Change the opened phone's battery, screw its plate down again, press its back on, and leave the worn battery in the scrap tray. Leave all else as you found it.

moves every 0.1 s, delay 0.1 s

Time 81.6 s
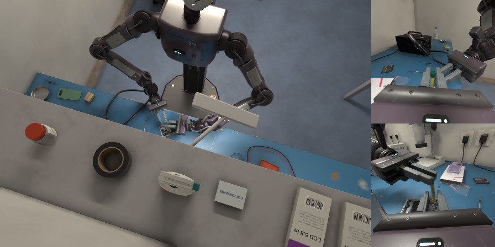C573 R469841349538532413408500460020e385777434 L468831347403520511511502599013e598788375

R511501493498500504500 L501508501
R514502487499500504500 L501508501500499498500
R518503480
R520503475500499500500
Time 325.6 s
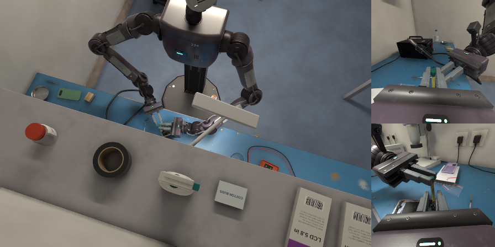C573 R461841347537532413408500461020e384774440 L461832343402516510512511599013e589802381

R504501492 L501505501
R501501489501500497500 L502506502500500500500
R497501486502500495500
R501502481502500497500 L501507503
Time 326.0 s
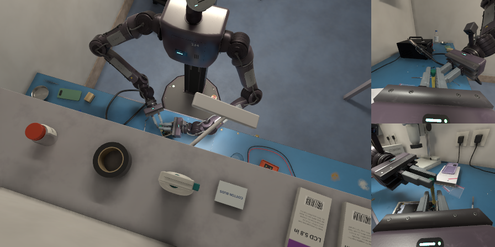C573 R462841343538532413408503461021e385775438 L461832343402515510512512599013e588802381

R506503475
R508504471e509508477
R508504473500501501500
R511503486498501506500 L502507501
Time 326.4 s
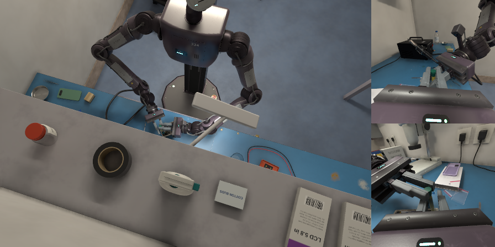C573 R466842333539532414408505461021e389779429 L461832343401514510511512599013e588802381

R513501502497500509500 L502507499500501498500
R507498516498500506500
R495497524499500503500 L501507500
R492495530 L500507499
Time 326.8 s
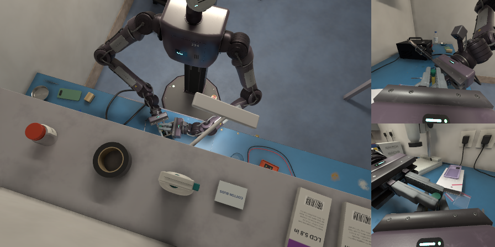C573 R468843334535533412408495461021e389780431 L461832343402514511513511599013e588802381

R492494529500500499500
R489496516502500494500 L501507501
R487499500503499491500 L502507503
R494501485502500494500e499496492 L502508504
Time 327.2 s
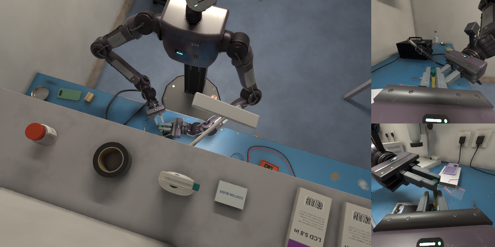C573 R462842342538532413408503461020e385776437 L461832343402514510512512599013e588802381

R506502476501500498500
R509503472500498500500
R511504475500495501500
R514503488498493505500 L502508501
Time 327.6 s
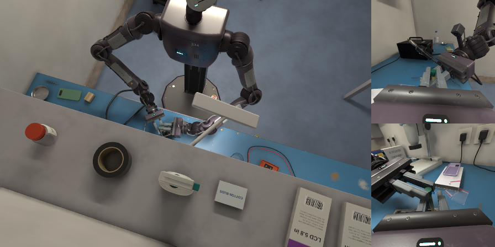C573 R466843333542532415409505458021e388778429 L461832343401514510512512599013e588802381

R516501501495492509500 L502508499
R512499509497493507500
R502498510499496502500 L502508499
R500498512500497500500
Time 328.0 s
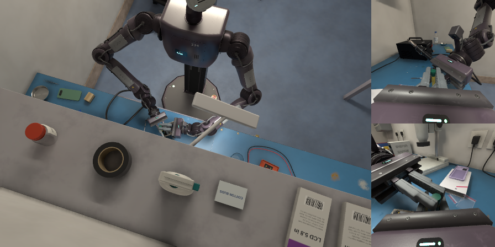C573 R470843333547533418414495449021e388777428 L461832343402513511513511599013e588802381

R499497512500499500500 L501508498
R499497512 L501508497
R499498511500501500500 L500508496
R499498510500506500500
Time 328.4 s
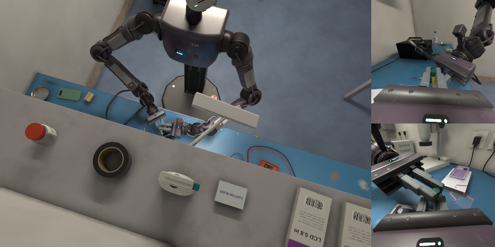C573 R468842337547532418414495449022e386776431 L461832343402514512513511598013e587802380

R499499509500511500500e503507502
R499499509500514500500
R499499509500513499500
R499500509500504499500 L501508499
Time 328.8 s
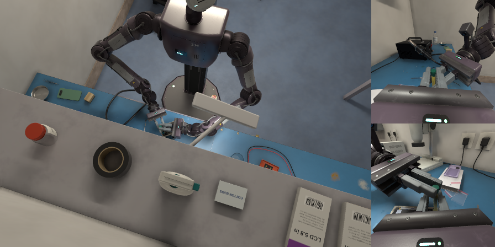C573 R465842339531532411406495466021e388780432 L461832343402514512514511598013e587802380

R499500509501495499500 L501507502
R492498518501495498500 L501505503
R486496525502498496500 L501503502
R489497518 L501502502
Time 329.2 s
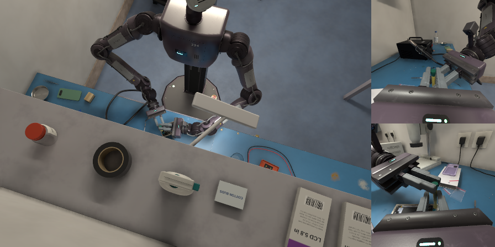C573 R463842344536533413408498461020e384775439 L461832343402514511512511599013e588802381

R497498506500500499500
hold
hold
hold
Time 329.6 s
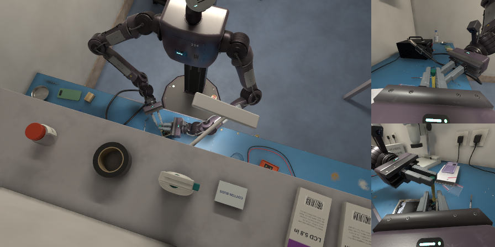C573 R461841347537533413408500461020e384774440 L461832343402515510512511599013e588802381

hold
hold
hold
hold
hold
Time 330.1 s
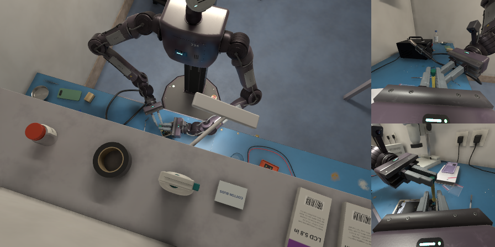C573 R461841347537533413408500461020e384774440 L461832343402515510512511599013e588802381

hold
hold
hold
hold
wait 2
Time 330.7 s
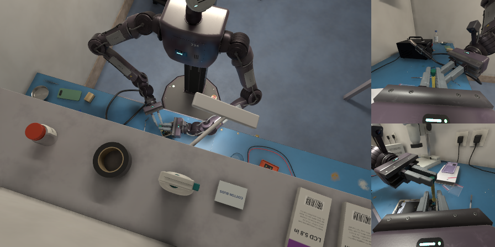C573 R461841347537533413408500461020e384774440 L461832343402515510512511599013e588802381

hold
R502500501 L503499501500500500500
R503500502 L504496502500500501500
R502499508 L503496507
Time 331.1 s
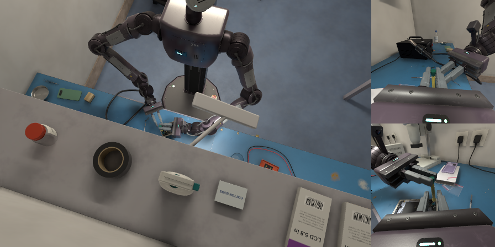C573 R461841347537533413408500461020e384774440 L461832343402515510512511599013e589802381

R502499514 L502497513500500501500
R501499517 L502499517e506499505
R501499517 L501499518
R501500513 L501500514
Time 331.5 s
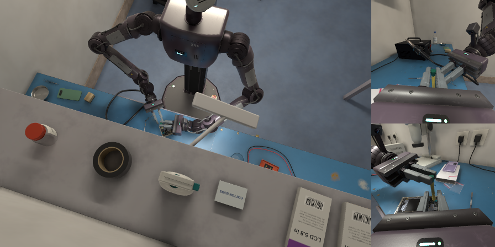C573 R462841353537533413408500461020e383773443 L462831350402514510512511599013e592802384

R501500509 L501501508
R501500504 L501501504
hold
hold
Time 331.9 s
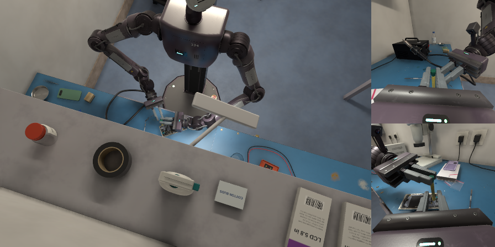C573 R462841356537533413408500461020e383773444 L462832352402514510512511599013e592802385

hold
hold
hold
hold
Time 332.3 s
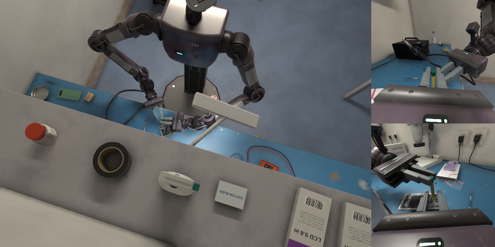C573 R462841355537533413408500461020e383773444 L462832352402514510512511599013e592802385

hold
hold
hold
L501500500
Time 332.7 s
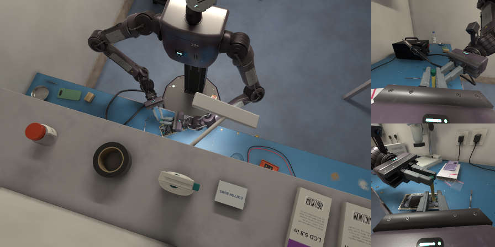C573 R462841355537533413408500461020e383773444 L462832352402514510512511599013e592802385

L501501500
L500501501
hold
hold
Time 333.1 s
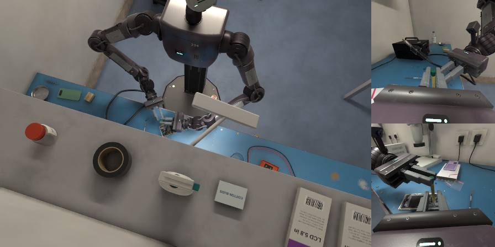C573 R462841355537533413408500461020e383773444 L462832352402514510512511599013e592802385

L501500501
hold
hold
hold
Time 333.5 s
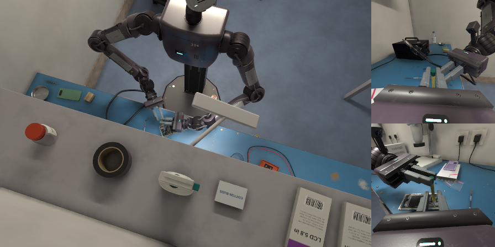C573 R462841355537533413408500461020e383773444 L462832352401514510512512599013e592802385

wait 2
R501499500 L501501501
R503500496 L501503501
R505501490 L501505501
R508502481 L501506501
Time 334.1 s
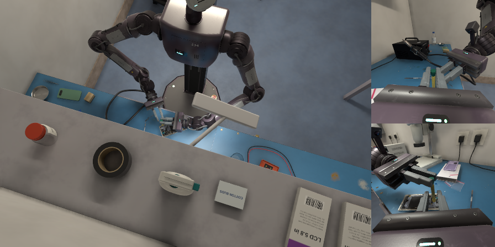C573 R463841353537533413408500461020e384774442 L462832352401513510512512599013e592802385

R512503473e507510477 L501507500
R514504470500497500500
R515504473500494500500 L501508500
R514502486499493502500 L501508500
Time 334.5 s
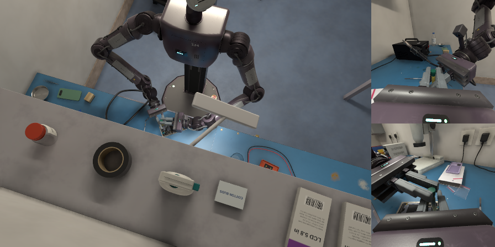C573 R469843341541532415410500457020e387778433 L462832352401512511512511599013e592802385

R512500500498492504500 L501508499500500498500
R505499508498493503500
R501498511499495501500 L501508499
R499498513 L501508498
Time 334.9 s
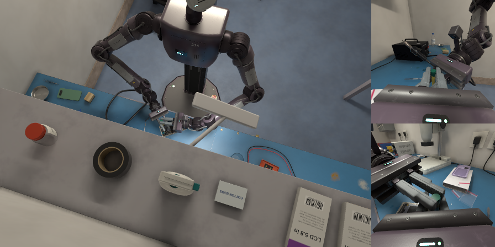C573 R471843342547532418414495449021e387777432 L462832352401511512513511598013e592802385

R497498513 L501508497
R497498513 L501508495
R498499512 L501508495
R498499510500506500500 L501508495
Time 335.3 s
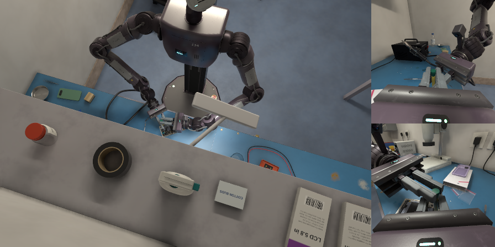C573 R469842345548532418415495448021e385775435 L462832352401511512514511598013e591802385

R497499510500512500500 L501508495
R498499509500514500500
R498499509500513500500e507513501
R499499509501505500500e501502501 L501508499
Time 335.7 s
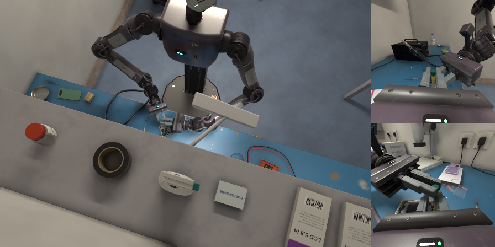C573 R467842347531532411406495465021e387780437 L462832351401511512513511599013e591802385

R498499509501496499500 L501507501
R491498518501495497500 L501505502
R485497525501498496500 L501503502
R490497518501499497500 L501502501
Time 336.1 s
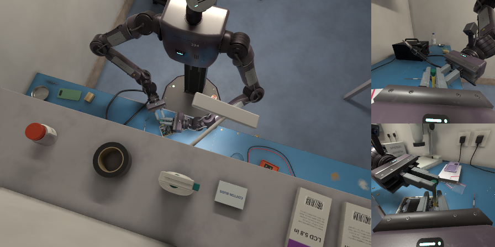C573 R463841354536533413408499461020e384774442 L462832352401512511512511599013e592802385

R497498507
hold
hold
hold
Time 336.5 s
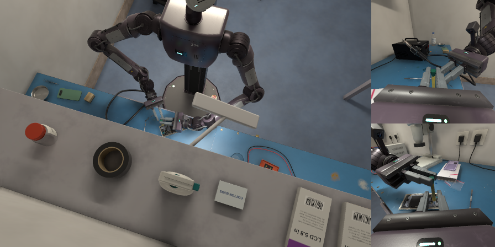C573 R462841355537533413408500461020e383773444 L462832352401512511512511599013e592802385

hold
hold
hold
hold
R502500500 L503499501500500500500
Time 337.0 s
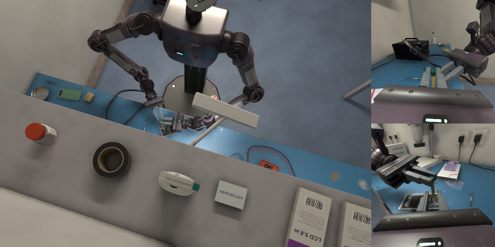C573 R462841355537533413408500461020e383773444 L462832352401512511512511599013e592802385

R504500499 L505496500500500501500
R510499496 L510495496
R516499493 L516497492
R520499491 L520499491
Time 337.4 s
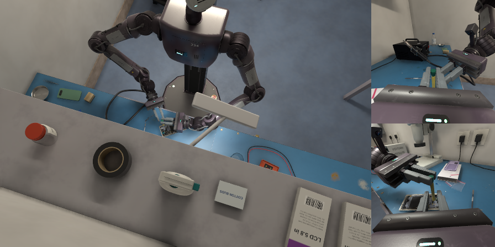C573 R466841354537532413408500461020e385776441 L466831350401512511512511599013e595801385

R521499490 L521499490
R518499492e508510485 L517499491
R512499495 L512501494
R505500497 L506501498
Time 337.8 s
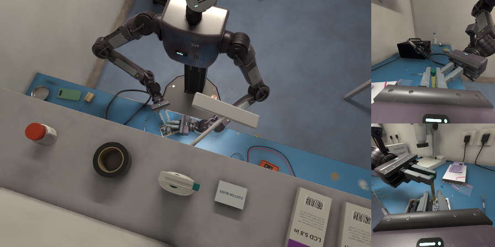C573 R473841350537533413408500461020e388780436 L473831346401512511512511599013e599798385

R502500500
hold
L500499501
hold
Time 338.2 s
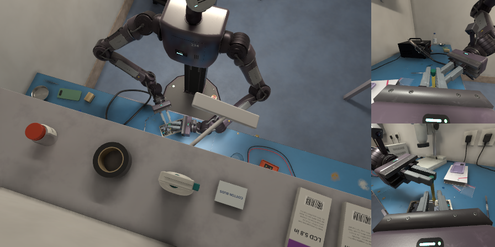C573 R474841349537533413408500461020e388781435 L474832346401512511512511599013e599798385

hold
hold
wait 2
L500500501
L499501501
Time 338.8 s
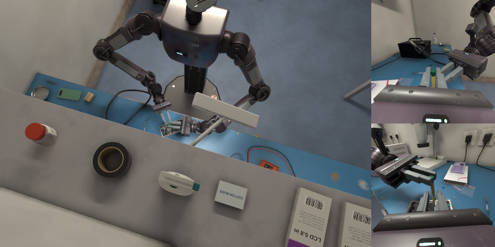C573 R474841349537533413408500461020e388781436 L474832346401512511512511599013e599798385

L500502501
hold
L501501501
hold
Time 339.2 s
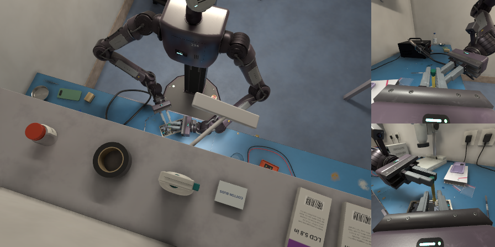C573 R474841349537533413408500461020e388781436 L474832346401511511512511599013e598798385

hold
hold
hold
hold
hold
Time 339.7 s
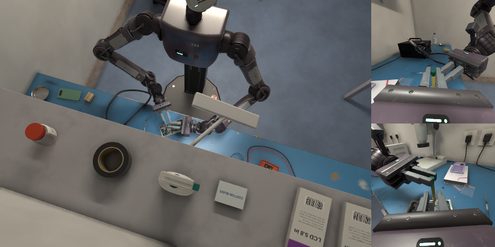C573 R474841349537533413408500461020e388781435 L474832346401511511512511599013e598798385

hold
hold
L500499501
L500498501501500499500
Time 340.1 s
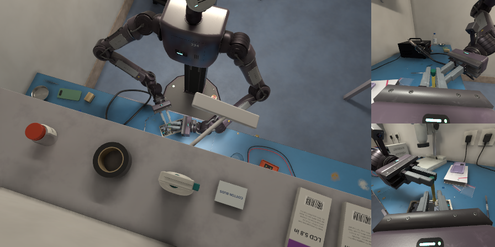C573 R474841349537533413408500461020e388781435 L474832346401512511512511599013e598798385

hold
L501498501
hold
L500500501
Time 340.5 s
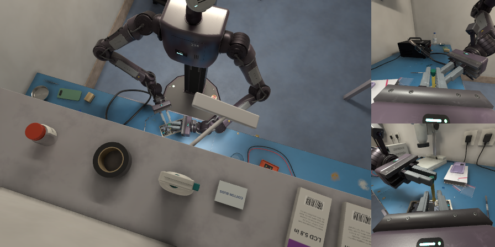C573 R474841349537533413408500461020e388781435 L474832346401512511512510599013e599798385

L500501501
L500501501
hold
hold
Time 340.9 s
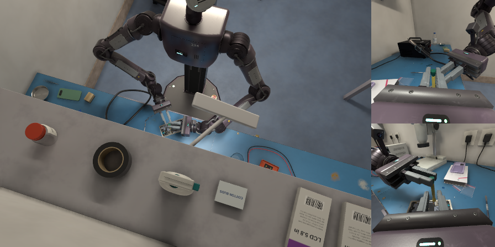C573 R474841349537533413408500461020e388781436 L474832346401512511512510599013e598798385

hold
hold
hold
hold
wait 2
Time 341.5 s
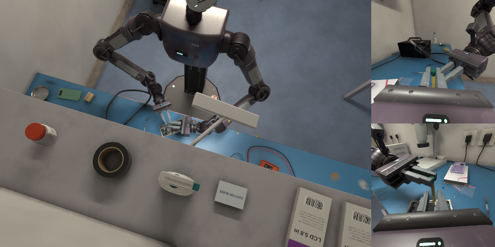C573 R474841349537533413408500461020e388781435 L474832346401512511512510599013e598798385

R502500497 L501503501
R504501491 L501505501
R508502481 L501506501
R511504473 L501507501
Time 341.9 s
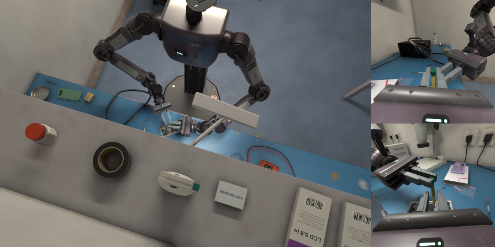C573 R476842345537532413408500461020e390782432 L474832346401511511512511599013e598798385

R513504469500498500500
R514503473500495500500 L501508501
R514501486499492502500e505498483 L500508500
R512500500498492505500 L500508500
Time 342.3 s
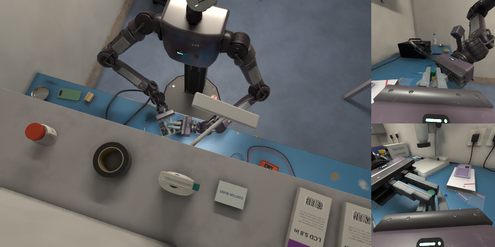C573 R482843334543532416411499454020e394784424 L474832346401510511512510599013e598799385

R505500508498493504500 L501508500
R501499511499495501500 L501508500
R498498513 L500508498
R497498513500499500500
